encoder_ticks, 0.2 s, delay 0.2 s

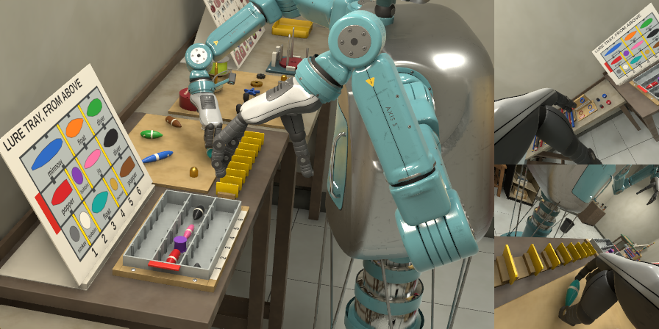R joints 103 65 -126 95 -45 55 79, 407 -311 28, 0 2 -100, -23 97 2, 36, tips 15 12 124, 15 83 126, 6 43 67. L joints -4 77 76 118 95 -115 18, 309 475 389, 0 0 -100, -100 0 0, 96, tips 15 12 123, 21 -106 124, 4 -106 125. Torso joints 261. Base. Camera 352 1483 900, -2 -89 -45, -100 -1 5
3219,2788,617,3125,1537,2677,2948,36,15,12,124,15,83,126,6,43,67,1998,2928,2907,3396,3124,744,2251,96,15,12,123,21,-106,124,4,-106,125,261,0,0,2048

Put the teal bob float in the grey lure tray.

3255,2800,664,3212,1479,2678,3091,21,15,20,124,15,75,126,6,44,64,1997,2927,2906,3395,3122,745,2250,96,15,12,123,21,-106,124,4,-106,125,261,0,0,2048
